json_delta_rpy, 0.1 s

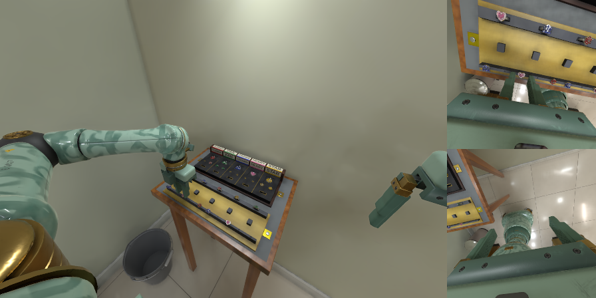R 418 -145 214, 0 0 -100, 0 -100 0, 110. L 392 357 25, 0 0 -100, -1 -100 0, 26. Base. Head 32 34. Camera 172 48 436, 70 45 -55, 54 -84 0

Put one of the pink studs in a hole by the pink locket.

{"left": {"position": {"x": 0.2, "y": 0.0, "z": -3.3}}}
